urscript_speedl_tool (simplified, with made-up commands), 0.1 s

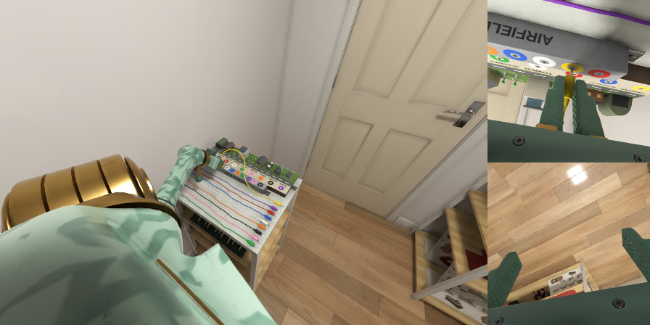R 449 201 -227, 0 100 0, -64 0 77, 110. L -110 558 626, 42 68 60, -82 0 57, 10. Base. Head 50 42. Camera 621, 0 67 74, 100 0 0

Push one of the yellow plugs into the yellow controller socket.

right: speedl(in_tool([0.000, 0.000, 0.000, 0.00, 0.00, 0.00]), a=5)
right: rq_move(0)
left: speedl(in_tool([0.035, 0.002, 0.028, 0.00, 0.00, 0.00]), a=5)
left: rq_move(255)
set_base([0.000, 0.000, 0.00])
set_head([0.00, 0.00])
